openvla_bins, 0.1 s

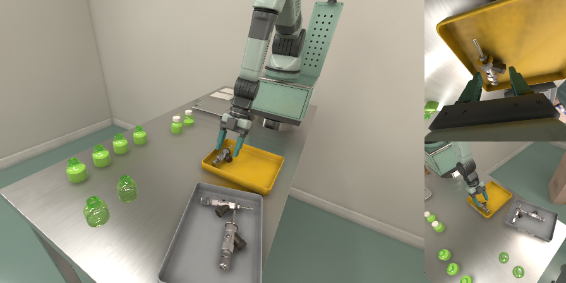R 55 30 716, -28 94 20, 83 34 -44, 59. Camera 439, 7 -85 -52

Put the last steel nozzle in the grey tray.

127 133 129 128 128 128 161
